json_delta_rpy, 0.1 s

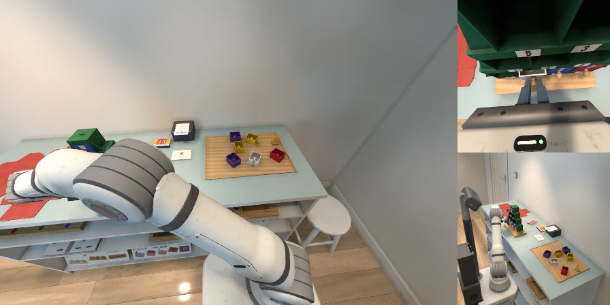R 387 604 82, 56 2 -83, 5 -100 1, 11. Base. Camera 6 143 584, 72 -7 -69, -9 -100 0

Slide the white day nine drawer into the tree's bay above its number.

{"arm": {"position": {"x": 1.7, "y": 0.7, "z": 0.1}, "grip": 0.00}}
